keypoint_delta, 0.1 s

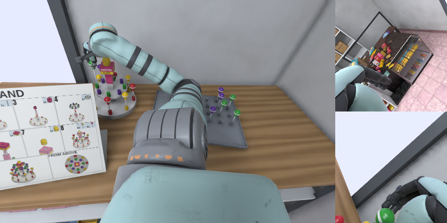R -260 327 582, -20 94 26, -57 -33 76, 20, tips 13 23 104, 20 54 105, 5 56 105. L -405 108 -339, -1 100 0, 100 1 -9, 81, tips 13 10 103, 18 -89 104, 3 -90 105. Base. Head -85 44. Camera 564, 6 69 72, 100 -9 0

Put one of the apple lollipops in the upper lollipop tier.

R485517524489495511506505489t501510497i499495499m500494498 L501499500 B500500500
